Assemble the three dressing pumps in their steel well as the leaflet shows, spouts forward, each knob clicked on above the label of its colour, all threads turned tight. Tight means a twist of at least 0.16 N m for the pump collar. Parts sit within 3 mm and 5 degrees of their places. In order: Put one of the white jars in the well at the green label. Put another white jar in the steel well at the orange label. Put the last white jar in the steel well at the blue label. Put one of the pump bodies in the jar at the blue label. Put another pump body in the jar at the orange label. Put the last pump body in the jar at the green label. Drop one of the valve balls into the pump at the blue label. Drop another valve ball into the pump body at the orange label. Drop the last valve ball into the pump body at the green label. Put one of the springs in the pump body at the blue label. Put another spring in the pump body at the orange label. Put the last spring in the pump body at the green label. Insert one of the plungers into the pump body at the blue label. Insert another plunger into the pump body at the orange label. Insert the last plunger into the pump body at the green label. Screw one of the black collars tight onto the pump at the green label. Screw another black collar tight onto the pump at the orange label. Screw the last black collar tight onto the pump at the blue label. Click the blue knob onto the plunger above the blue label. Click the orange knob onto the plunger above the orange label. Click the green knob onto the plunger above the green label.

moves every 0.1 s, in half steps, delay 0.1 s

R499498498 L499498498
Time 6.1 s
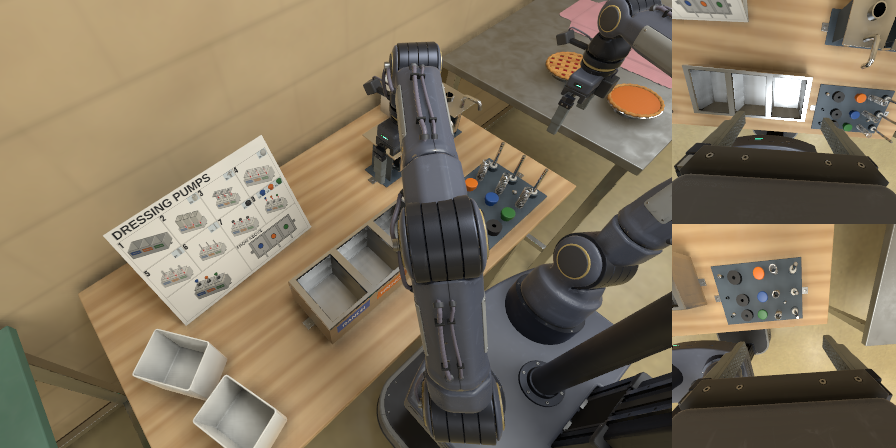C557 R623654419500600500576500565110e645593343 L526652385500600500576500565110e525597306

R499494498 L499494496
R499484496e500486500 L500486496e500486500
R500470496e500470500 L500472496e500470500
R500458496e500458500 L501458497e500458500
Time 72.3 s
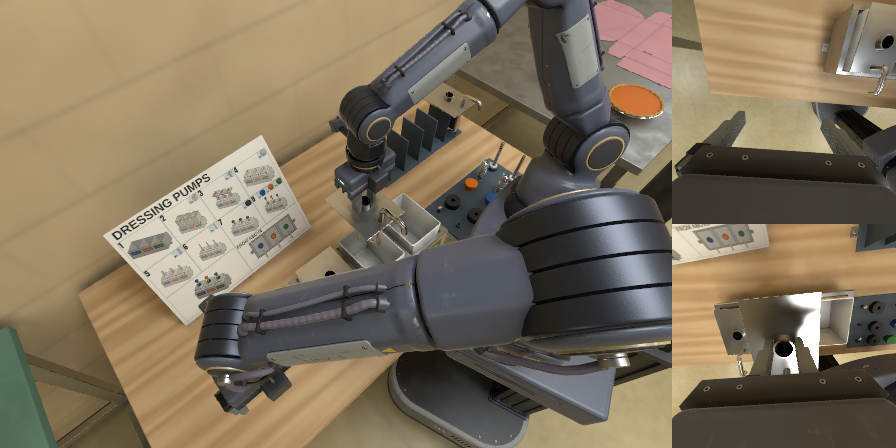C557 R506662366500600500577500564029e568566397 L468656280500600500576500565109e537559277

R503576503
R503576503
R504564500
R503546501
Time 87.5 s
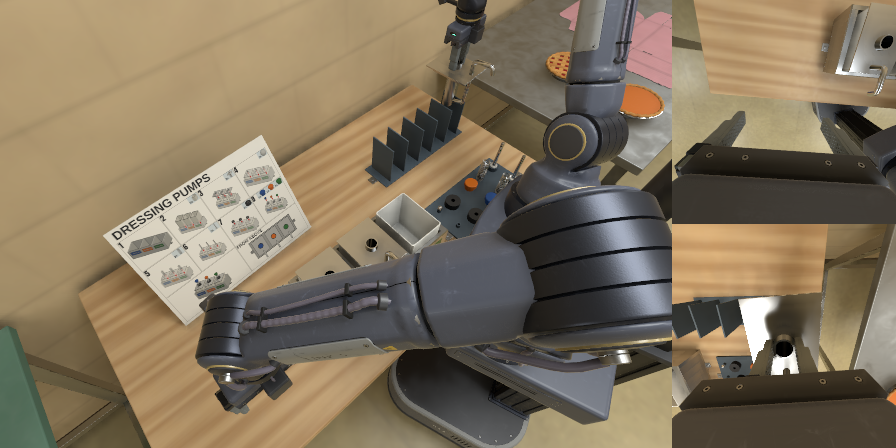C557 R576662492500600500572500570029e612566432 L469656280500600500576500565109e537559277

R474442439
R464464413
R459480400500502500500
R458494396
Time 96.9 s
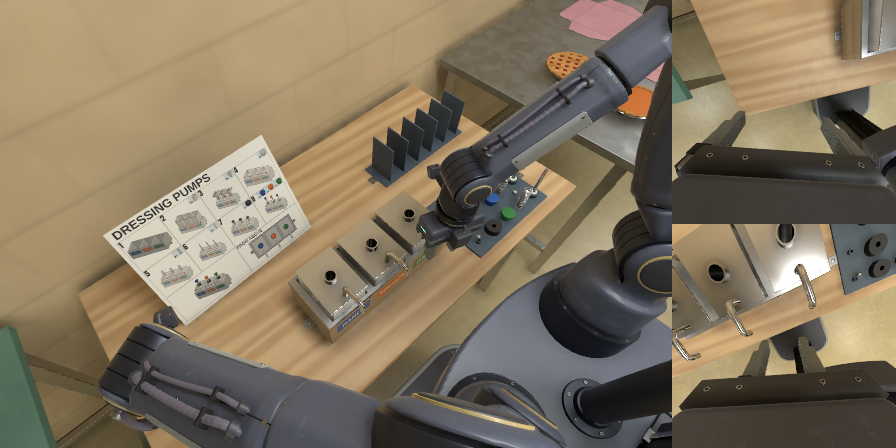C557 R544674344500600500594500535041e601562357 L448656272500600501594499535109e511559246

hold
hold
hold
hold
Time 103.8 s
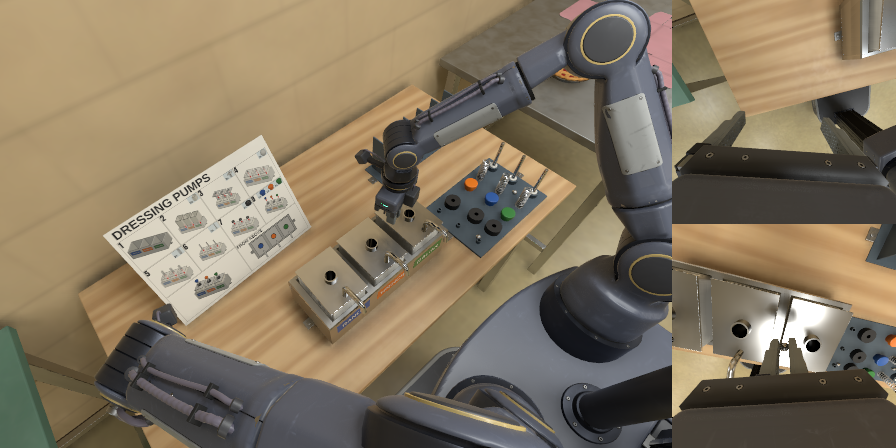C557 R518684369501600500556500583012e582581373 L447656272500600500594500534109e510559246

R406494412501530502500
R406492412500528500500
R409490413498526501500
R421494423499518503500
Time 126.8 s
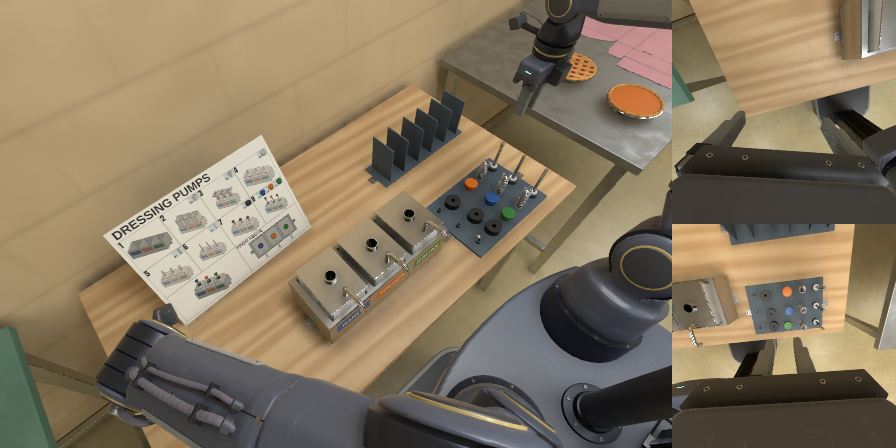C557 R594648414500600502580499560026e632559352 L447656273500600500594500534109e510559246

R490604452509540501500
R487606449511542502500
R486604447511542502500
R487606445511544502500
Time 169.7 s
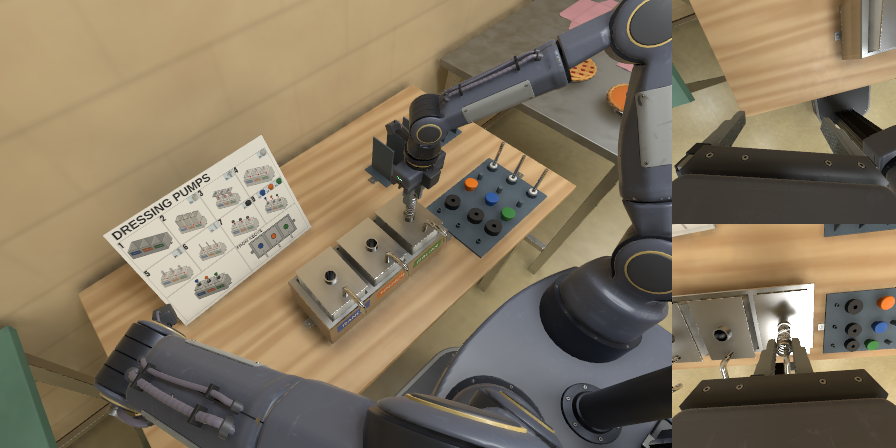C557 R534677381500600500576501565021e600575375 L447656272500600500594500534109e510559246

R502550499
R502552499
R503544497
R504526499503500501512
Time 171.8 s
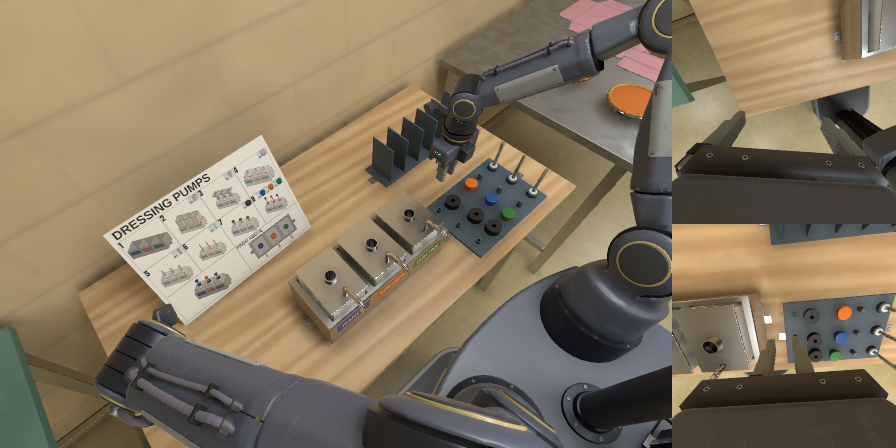C557 R560684407499600500576500565023e615576380 L447656272500600500594500534109e510559246

R597520596
R594522594e546532525
R593528591
R595532592
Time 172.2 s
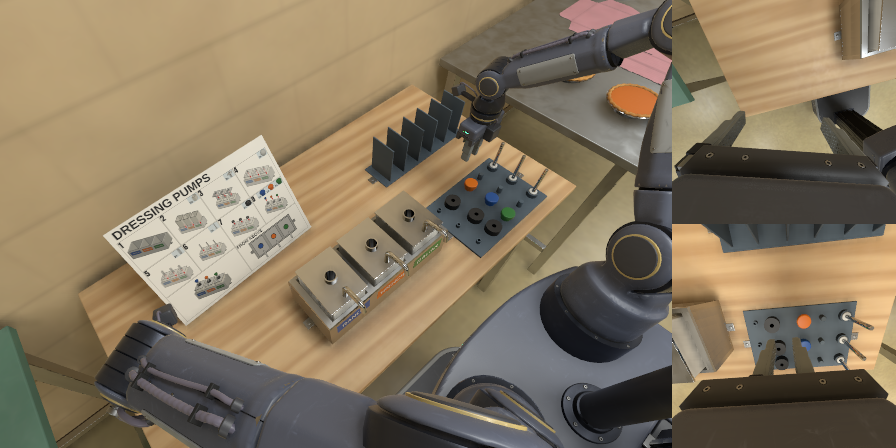C557 R582689429499600500576501565023e627583386 L448656272500600500594500534109e510559246

R594530593
R586526585
R577522573
R561516558
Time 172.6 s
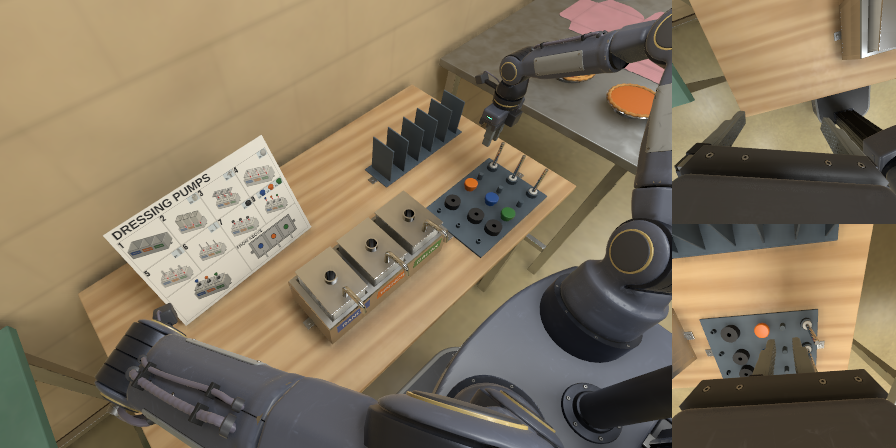C557 R601696447499600500576501565023e634592391 L448656273500600500594500534109e510559246

R542510542
R527506526
R513502510
hold
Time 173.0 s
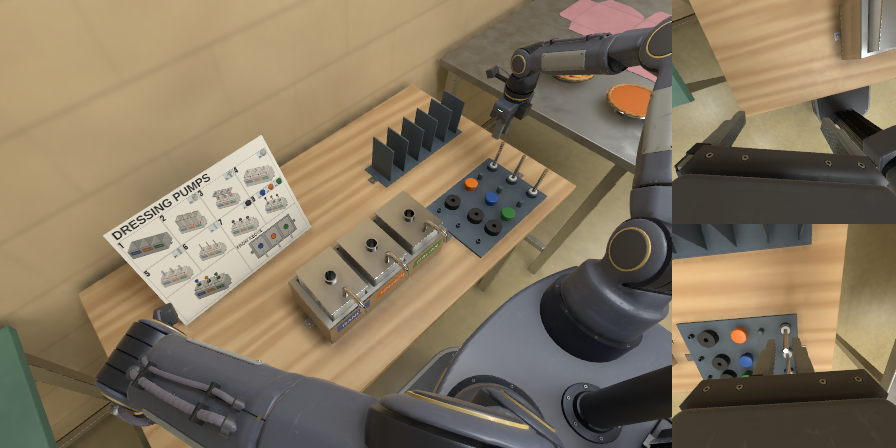C557 R607697453499600500576501565023e635596393 L448656273500600500594500534109e510559246

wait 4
R499498498
R499498496
hold
hold
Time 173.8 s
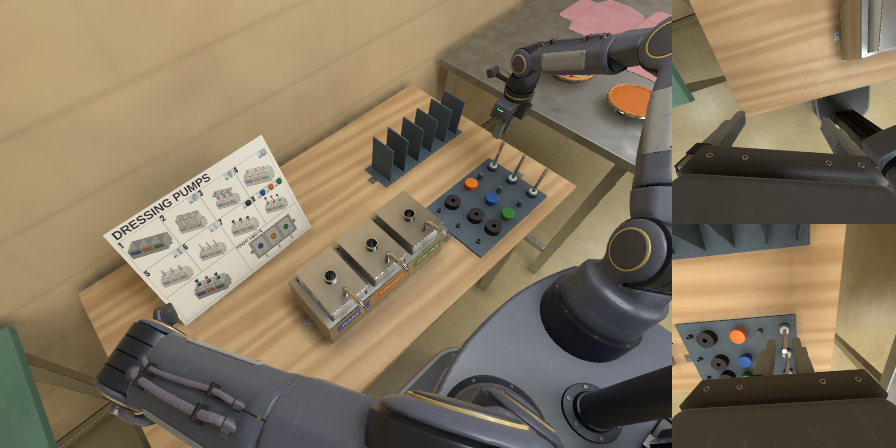C557 R607697453500600500576500565023e635597393 L448656273500600500594500534109e510559246

hold
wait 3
R510494487
R519494476
R519512476e517496494
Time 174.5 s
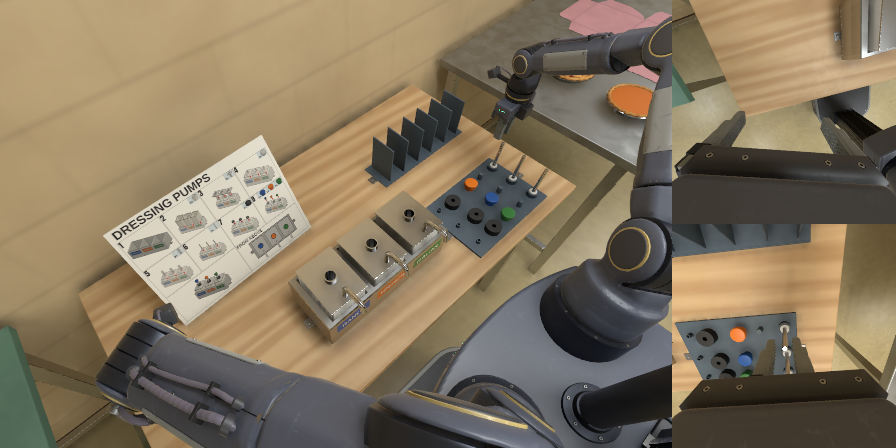C557 R609697451500600500576500565023e637595392 L448656273500600500594500534109e510559246

R513538484e509516507
R508556493499500498500e502530516
R503556497
R499546498
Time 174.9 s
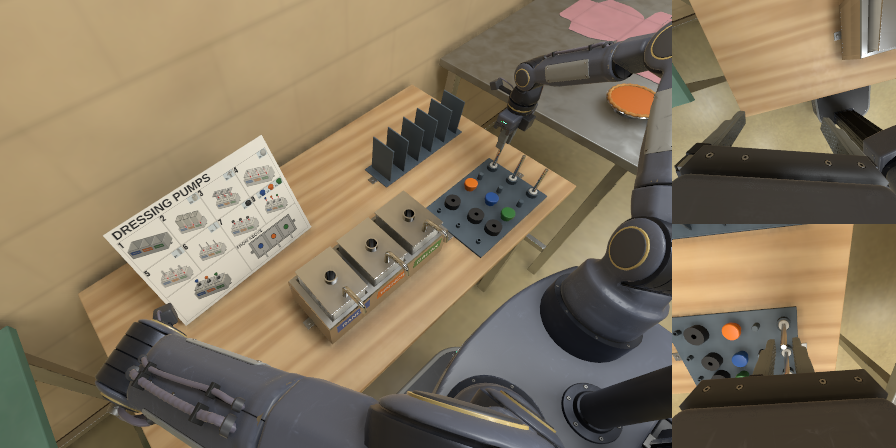C557 R610707449500600500576500565023e638599394 L448656273500600500594500534109e510559246

R501532497
hold
R501504497
hold
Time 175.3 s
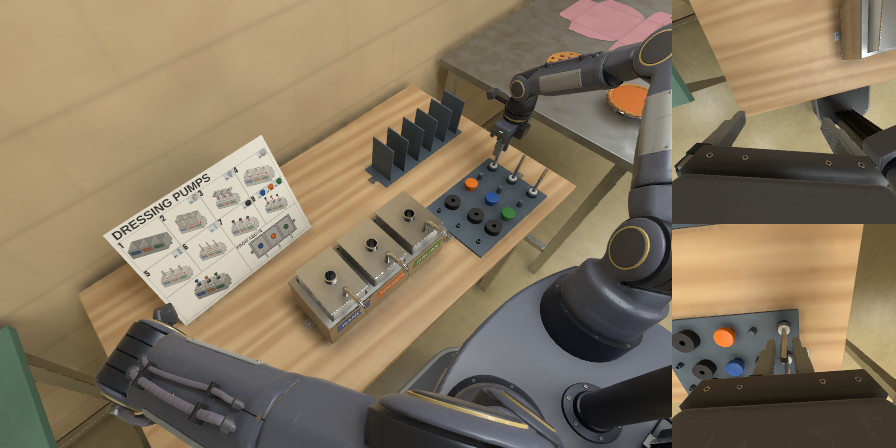C557 R610711449500600500576500565023e637602396 L448656273500600500594500534109e510559246

R501498497500500500476
hold
hold
hold
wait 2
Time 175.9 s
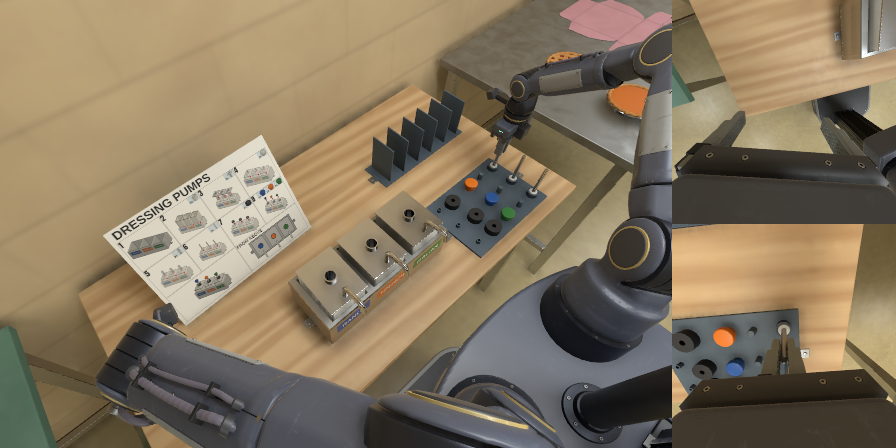C557 R610711449500600500576500565009e637602395 L448656273500600500594500534109e510559246

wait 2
R500480500
R499458498
R489432489
R476416477
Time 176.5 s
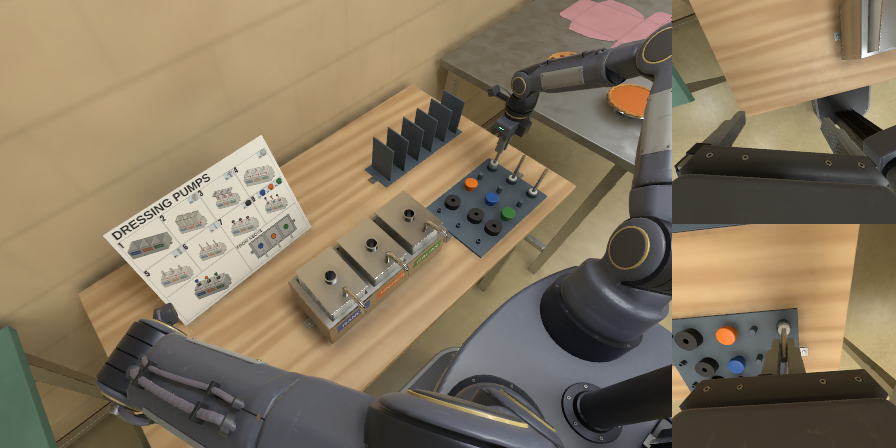C557 R610706449500600500576500565009e637597393 L448656273500600500594500534109e510559246

R456408459
R437412443
R423424429
R417434425e479450463
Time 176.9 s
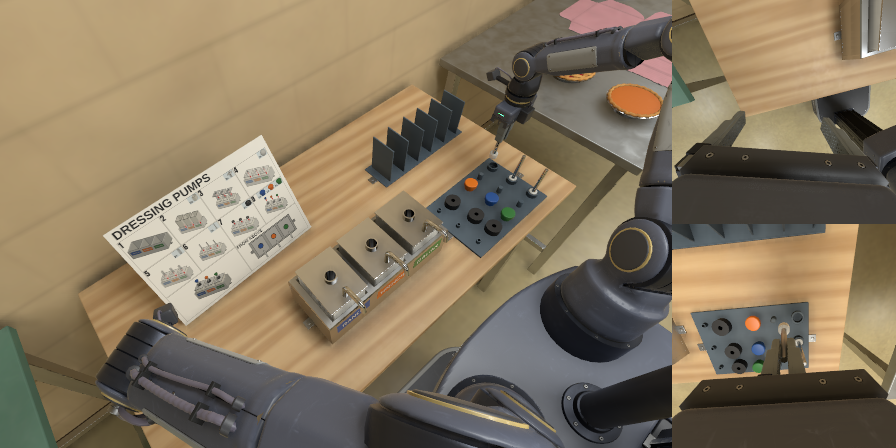C557 R600688440501600500576499565009e634583384 L448656273500600500594500534109e510559246

R413442420e478458466
R413450418e473466470
R407458416e469472475
R407464416
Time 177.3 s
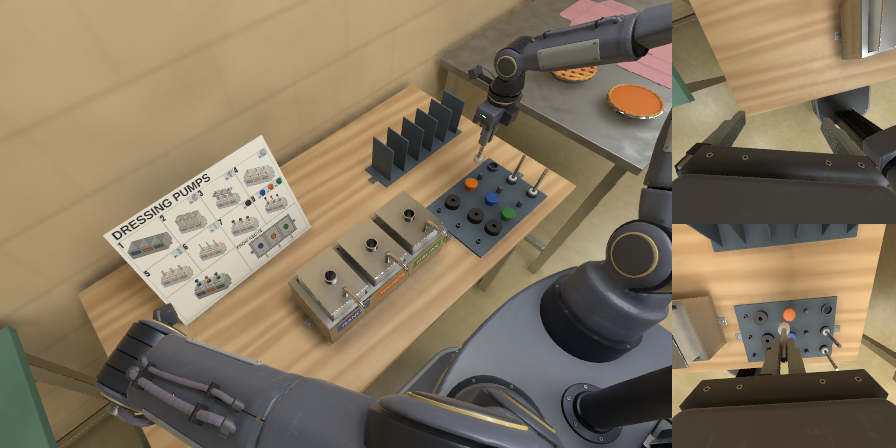C557 R581676423501600501576499565009e628575377 L448656273500600500594500534109e510559246

R407472414
R406480412
R403488411
R404494413
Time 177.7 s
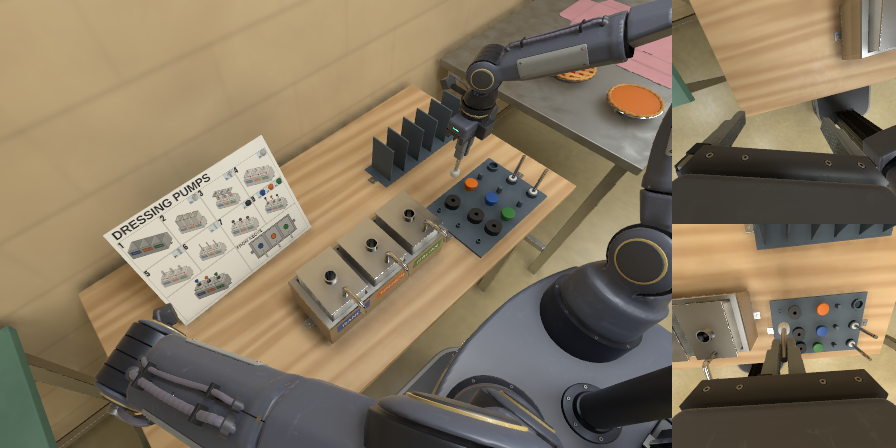C557 R561671405501600500576499565009e619572375 L447656273500600500594500534109e510559246

R407496414
R404496413e434510502
R403494411
R404494413
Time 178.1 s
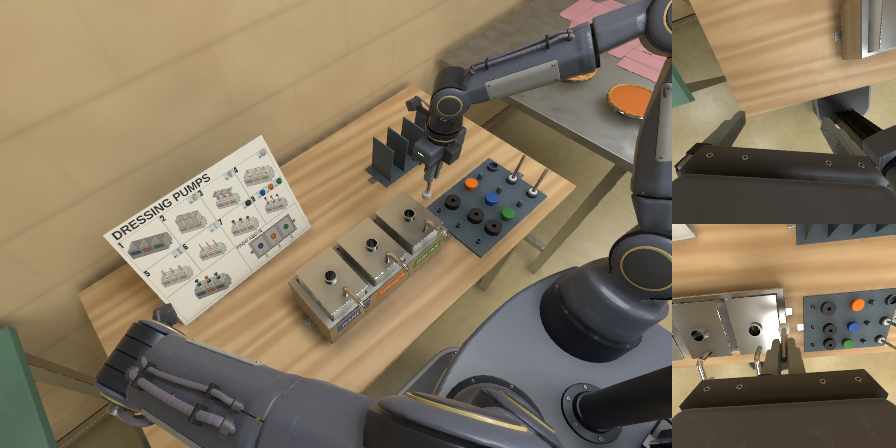C557 R540671387501600500576499565009e605573375 L447656272500600500594500534109e510559246

R407490414
R404486413
R404484413
R405482415e419522473
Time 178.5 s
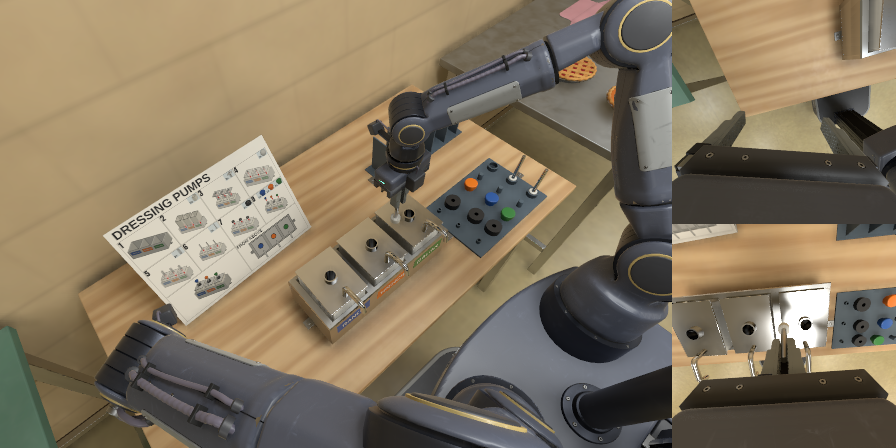C557 R519669369501600500576499565009e587576370 L447656272500600500594500534109e510559246

R407482414
R406482412
R413490418
R423496427
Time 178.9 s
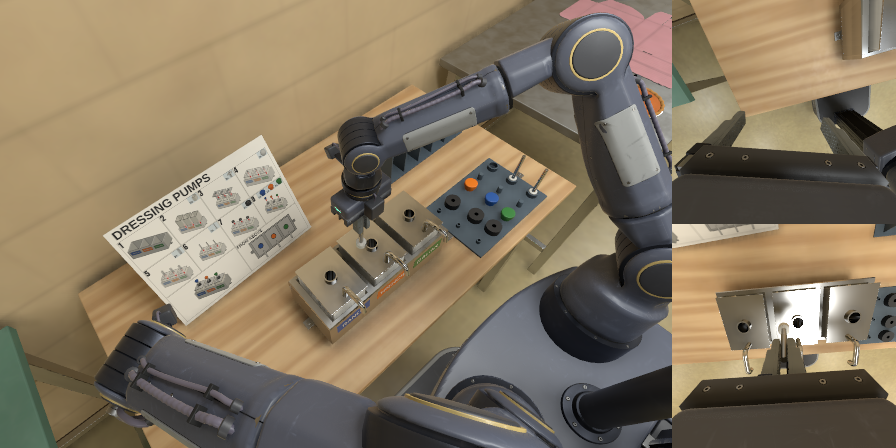C557 R499665351501600500576499565009e570581361 L447656272500600500594500534109e510559246

R440510444
R457520461
R479528480
R495526493
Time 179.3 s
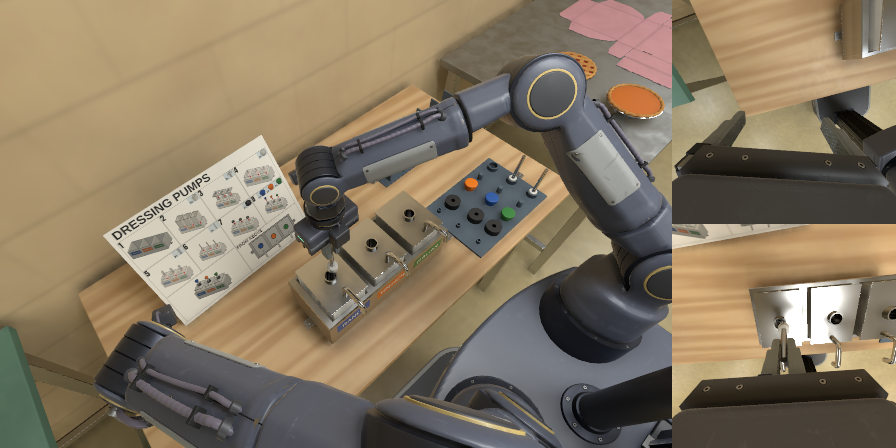C557 R487668341501600500576499565009e561586355 L447656272500600500594500534109e511559246

R502516499
hold
hold
hold
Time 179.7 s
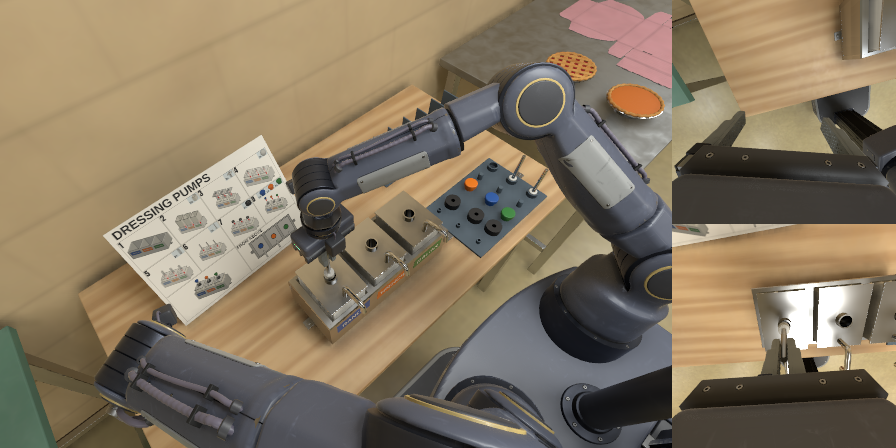C557 R486671340500600500576500565009e559588355 L447656272500600500594500534109e511559246

hold
hold
R507498502
hold
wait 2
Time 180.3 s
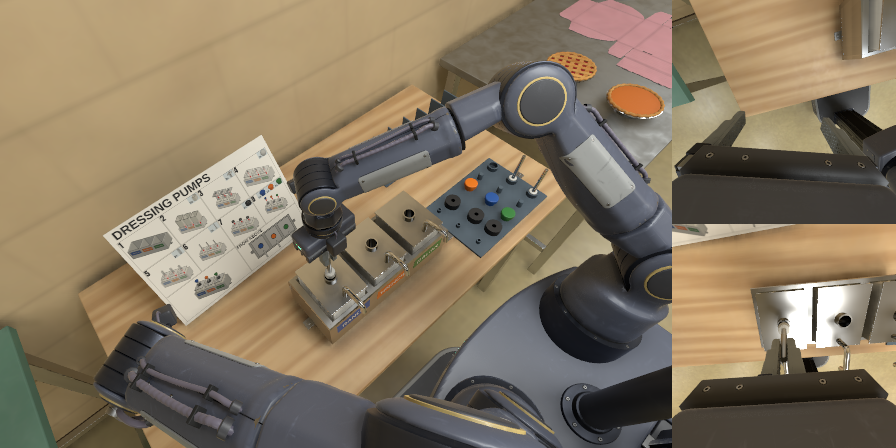C557 R487671340500600500576500565009e560588355 L447656272500600500594500534109e511559246

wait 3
R502500499
R502504499
R504506499
R504508499
R503506501501500502500e498508507
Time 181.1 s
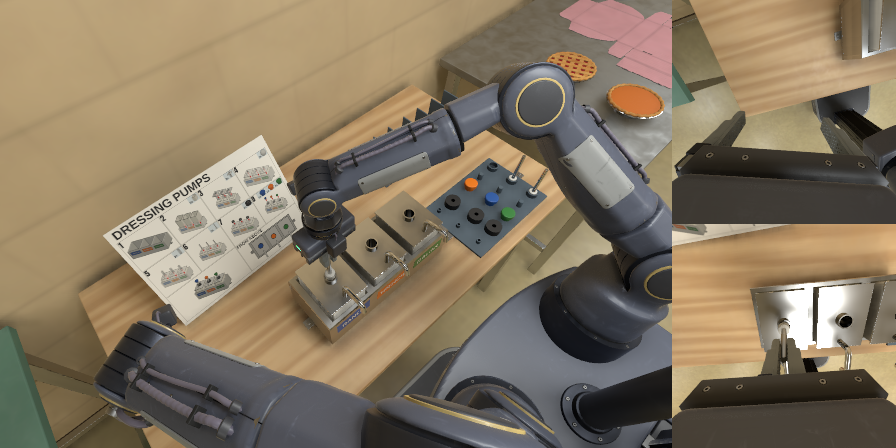C557 R487673340501600500576499565009e559588355 L447656272500600500594500534109e510559246

hold
hold
R504498499
hold
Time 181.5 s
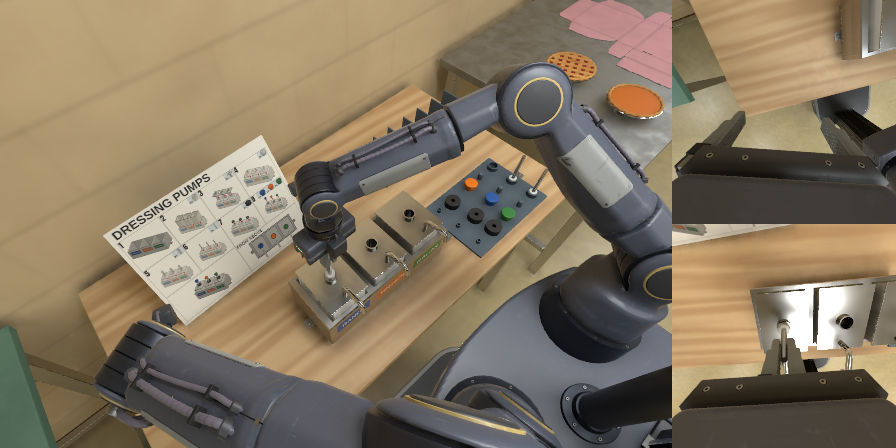C557 R487673340500600501576500565009e559589356 L447656272500600500594500534109e511559246

R504508499
R503524501
R503540501
R503548501
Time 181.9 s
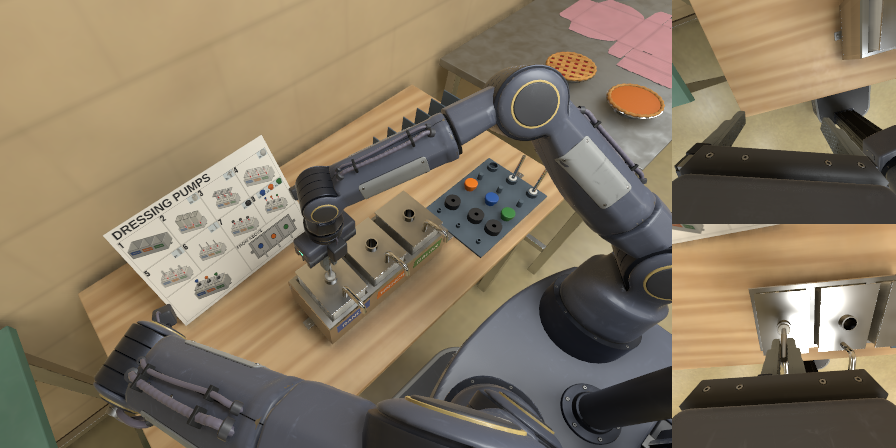C557 R487678340500600500576500565009e558591356 L447656272500600500594500534109e511559246

R504546499
R504534499
R502516499500500500512
R503506501
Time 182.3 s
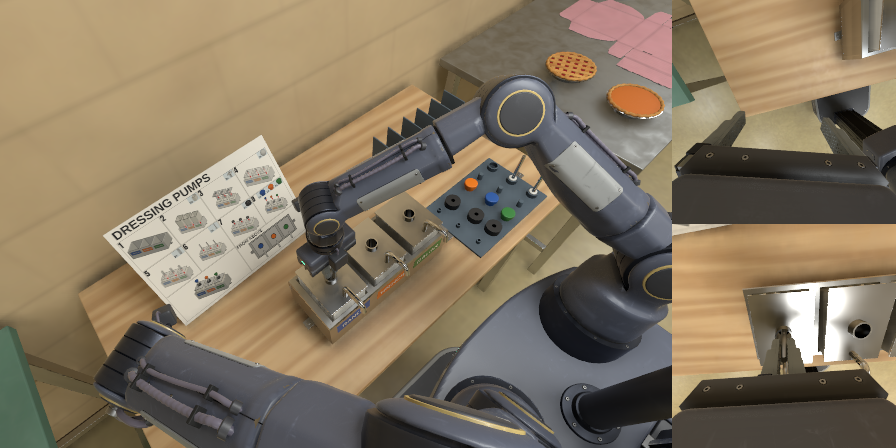C557 R487686340500600501576500565009e556594357 L447656272500600500594500534109e511559246

hold
hold
hold
hold
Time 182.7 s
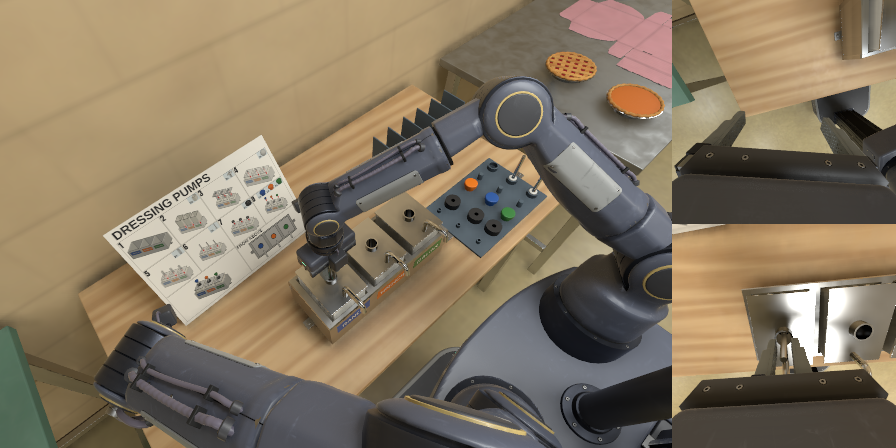C557 R487686340500600500576500565021e556594357 L447656272500600500594500534109e511559246

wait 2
R504480499
R504458499500500500503
R502436499
R505426502
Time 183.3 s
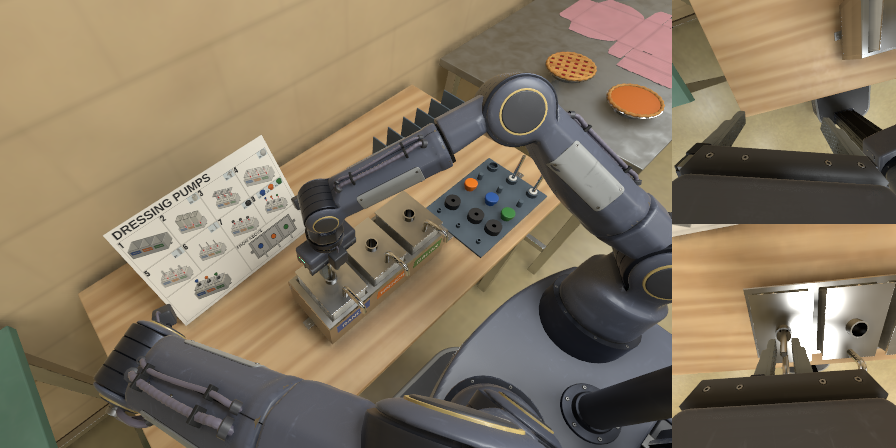C557 R487681340500600500576499565021e558590356 L447656272500600500594500534109e511559246

R520432512
R537450524e539470524
R564472548
R586492568
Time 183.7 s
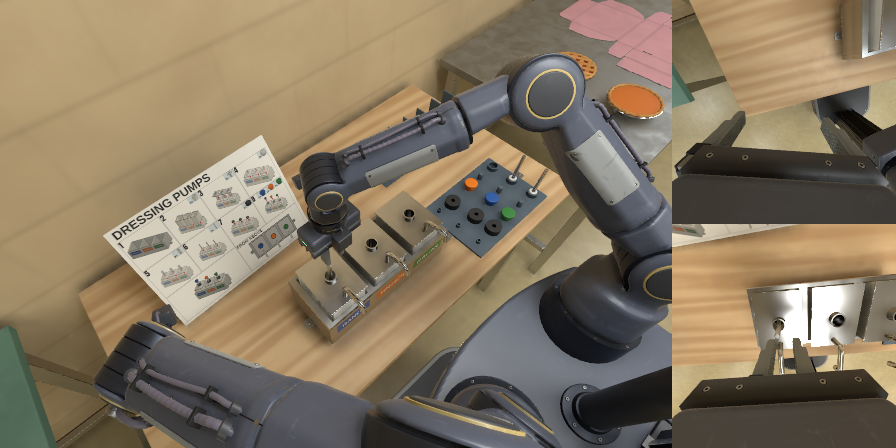C557 R492668344500600501576500565024e567583360 L447656272500600500594500534109e510559246

R602506576
R607514577
R608520580
R605522577e583486539
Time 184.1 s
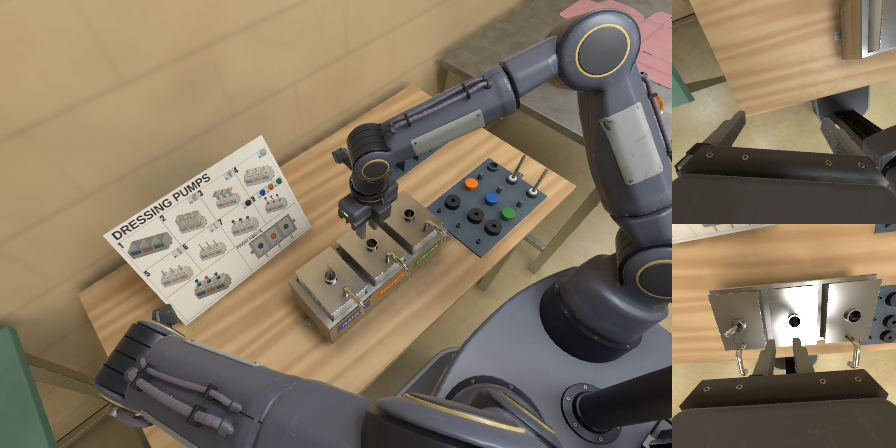C557 R510670358500600501576500565024e581577367 L447656272500600500594499534109e510559246

R606524579
R606526581500500500500
R605524577
R606526579
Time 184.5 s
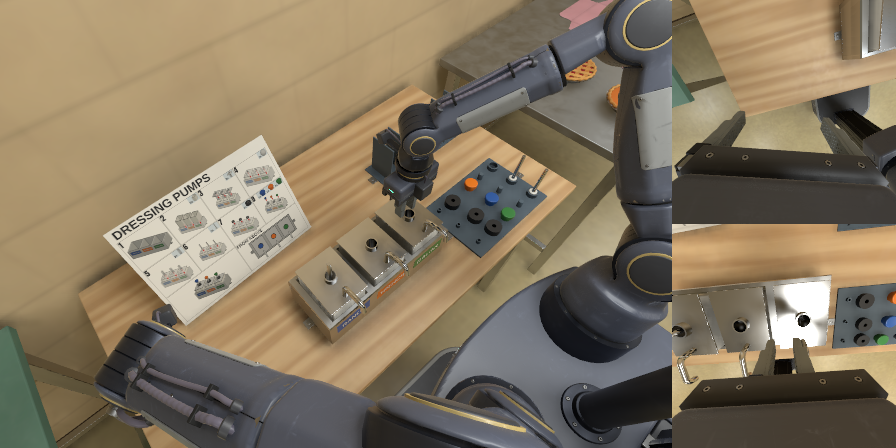C557 R534676377500600500576500565024e602574374 L447656272500600500594500534109e510559246

R603524578
R606526579
R605526577e565506513
R606526579
